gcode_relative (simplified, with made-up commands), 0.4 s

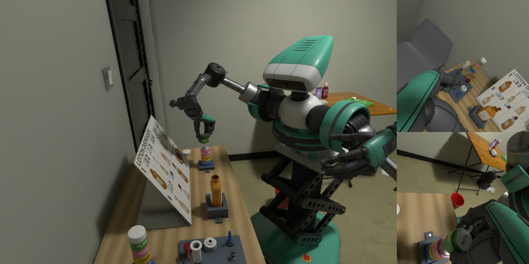R 464 -204 159, -1 -1 -100, -94 -35 1, 36, tips 15 21 124, 24 71 125, 6 73 125, -10 43 56, -22 42 51. L 398 339 305, 35 -87 -35, -88 -43 22, 96, tips 15 12 123, 21 -106 124, 4 -106 125, -13 -107 122, -28 -104 102. Base. Camera 950 651 623, -43 -80 -41, -86 50 -6

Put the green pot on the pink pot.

T1 G91 G1 X-0.8 Y1.0 Z-17.3 A-0.1 B-0.4 C0.1 S21.8
